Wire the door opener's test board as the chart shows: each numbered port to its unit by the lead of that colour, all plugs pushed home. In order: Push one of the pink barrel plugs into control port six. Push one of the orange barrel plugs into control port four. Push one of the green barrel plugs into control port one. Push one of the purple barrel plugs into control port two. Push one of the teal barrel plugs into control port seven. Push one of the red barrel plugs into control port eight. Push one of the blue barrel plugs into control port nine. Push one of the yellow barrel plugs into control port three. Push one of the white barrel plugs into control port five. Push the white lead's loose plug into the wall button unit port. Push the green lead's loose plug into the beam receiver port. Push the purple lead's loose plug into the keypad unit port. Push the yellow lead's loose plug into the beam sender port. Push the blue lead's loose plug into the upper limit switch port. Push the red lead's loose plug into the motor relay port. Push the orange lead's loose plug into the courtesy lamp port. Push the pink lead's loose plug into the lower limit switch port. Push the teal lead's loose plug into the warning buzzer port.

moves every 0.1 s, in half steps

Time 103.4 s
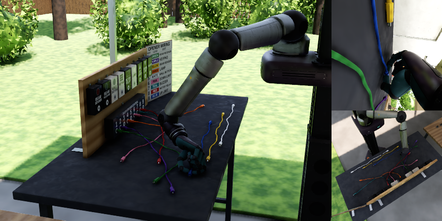C518 R520662569482563424597500477001t518535605i520557607m507544571r490540563l479539557e547555591

Rm500500497
Rm500500497r500500497l500500498
Rm500500497r500501497l500500498
hold
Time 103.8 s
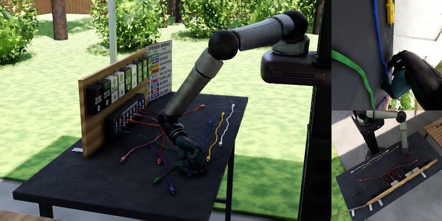C518 R520663569482563424597500477001t517535606i519557608m507544566r490540559l479539553e547556591

R503500501m500500497r500501498l500501498
R503486501500506500500
R502468506499512498500
R499456522499518498500t503515491i503485490m500501498r499501499l500501499
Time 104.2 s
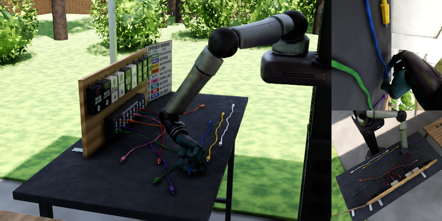C518 R520660570479563425596500473001t517535606i519557608m507544564r490541557l479540552e547553590

R497452544499524496500t502511494i501489493
R492454576499532496500t502507496i501492495r500501499l500501499
R487454603498540494500r500501499l500501499
R484454619498544494500e464466554
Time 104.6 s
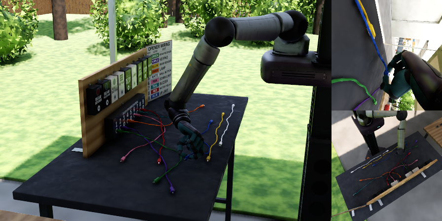C518 R517652583466563430589497454002t518534606i518557608m507545562r490542556l478542551e544545594

R483454626498546494500r500501499e467470555
R483460626496544495500
R482464628496542495500
R480474631496540495500t500508496
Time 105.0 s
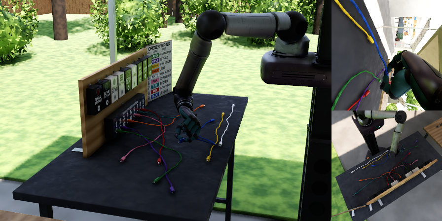C518 R513645606451563440573493433002t519534606i518557608m507545562r490543555l478542550e537541605

R479482634497538497500
R479494634497536497500
R479500634497536497500e467506612
R479504634497534497500e472502621
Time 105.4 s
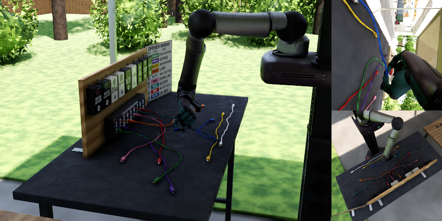C518 R509644629440563451556490418002t518534606i518557608m507545562r490543555l478542550e531541622

R479504634497534499500t501509495e479510616
R479506634497534499500t500508496
R479504634497534499500
R479506634497534497500
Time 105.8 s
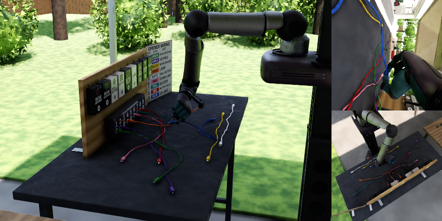C518 R505645653432563463539488409002t518534606i518557608m507545562r490543555l478542550e528543642

R477504634496532500500
R477506634496532500500
R479506634496534500500
R478506632496534500500
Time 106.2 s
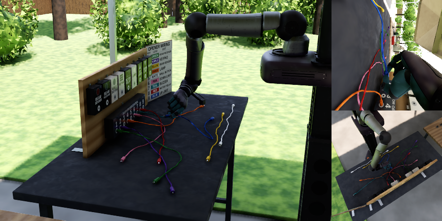C518 R500646677427563475520485403002t518534606i518557608m507545562r490543555l478542550e530547660

R478504632496534500500
R477504632497534499500e526524586
R477504632497534499500t501510495i502491495e529524577
R476506631498534501500t501512494i502489494
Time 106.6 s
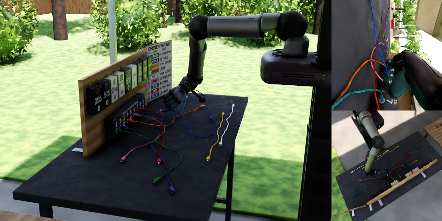C518 R496647701423563489500482402002t518534606i518557608m507545562r490543555l478542550e534551675

R476506626496534501500t501513492i503487492
R470508609496530501500t501515491i503486491
R461510589498524501500t502517490i504484490
R448512562498518501500i504484489
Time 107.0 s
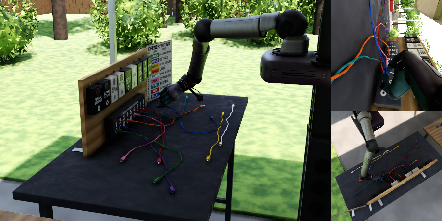C518 R490649720422563500484480403002t518534606i518557608m507545562r490543555l478542550e541556687

R443516541500514500500
R443516525500510500500
R448514515501508502500
R464508507
